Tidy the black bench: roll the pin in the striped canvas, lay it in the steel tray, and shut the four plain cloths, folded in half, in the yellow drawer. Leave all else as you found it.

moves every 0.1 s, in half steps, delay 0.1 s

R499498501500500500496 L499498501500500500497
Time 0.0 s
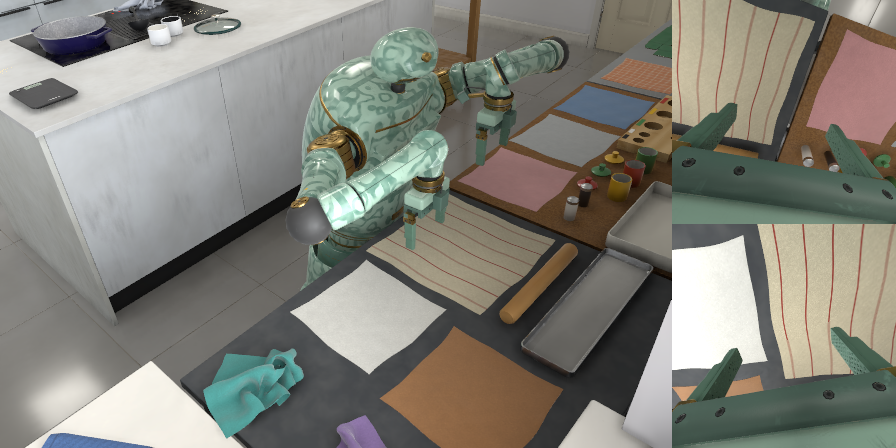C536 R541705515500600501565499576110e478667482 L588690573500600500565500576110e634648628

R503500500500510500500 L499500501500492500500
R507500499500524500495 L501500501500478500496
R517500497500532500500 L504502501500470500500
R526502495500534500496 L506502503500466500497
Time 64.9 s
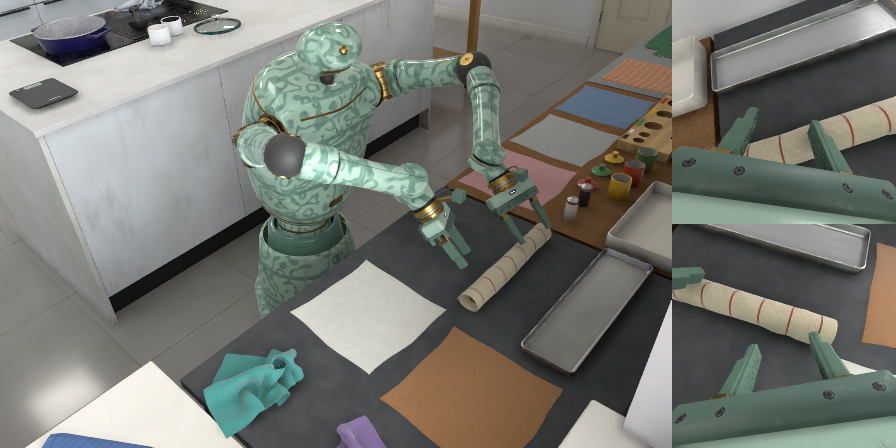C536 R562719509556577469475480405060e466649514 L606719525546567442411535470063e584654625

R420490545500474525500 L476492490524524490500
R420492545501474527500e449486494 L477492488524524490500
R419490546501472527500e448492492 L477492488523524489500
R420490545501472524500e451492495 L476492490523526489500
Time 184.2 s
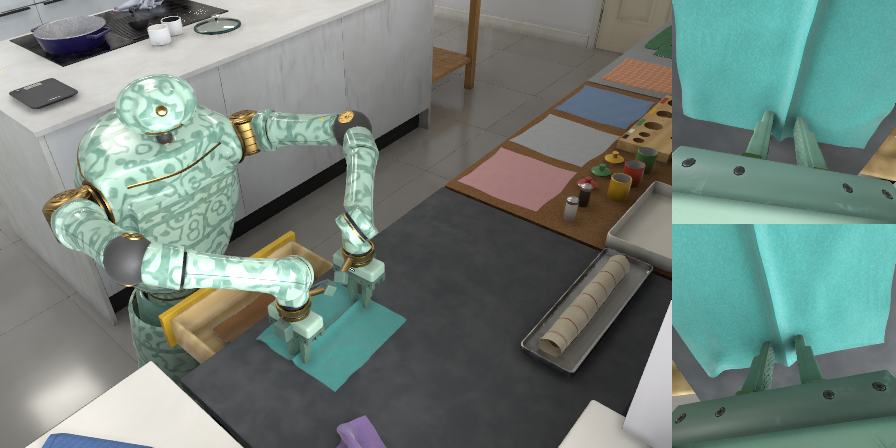C536 R469736457500600499576500435027e399662453 L501737494500600500424500565026e502663565

hold
R499502501
hold
hold
R499502501500500500503
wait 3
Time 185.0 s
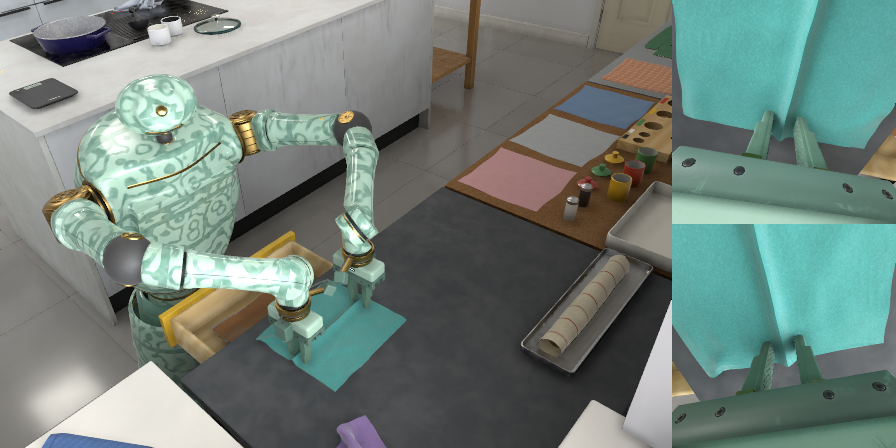C536 R469736457500600499576499435026e399662453 L501737494500600500424500565026e502663565

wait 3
R500502500501500501490 L499502501500500500490
R500502500501500501490 L499502501500500500490
hold
L500502500500500500503
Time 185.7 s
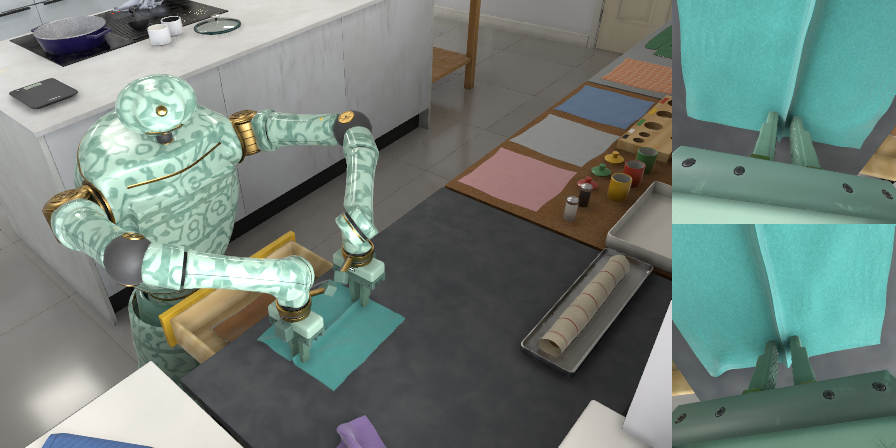C536 R469736457500600500576500435017e399662453 L501737494500600500424500565016e502663565

R499502501500500500494 L500502500500500500494
L499502501500500500490
L499502501
L500502500500500500504
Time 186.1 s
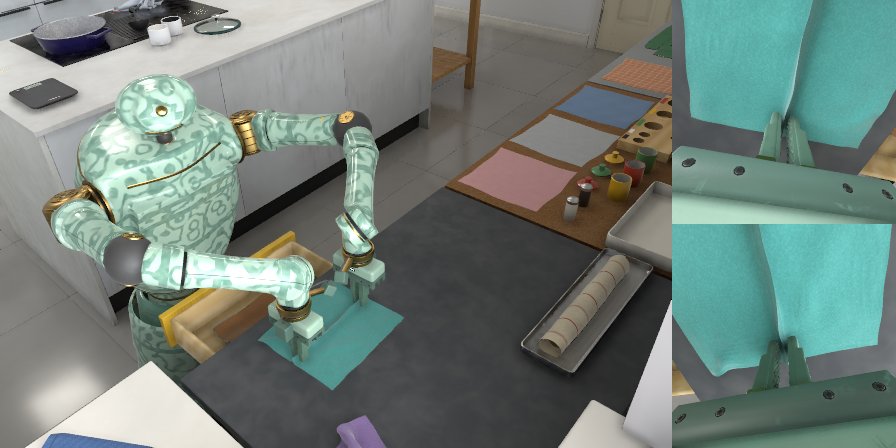C536 R469736457500600500576500435011e399662453 L501737494500600500424500565008e502663565

hold
hold
R499502501500500500495 L499502501500500500494
R499502501500500500495 L499502501500500500494
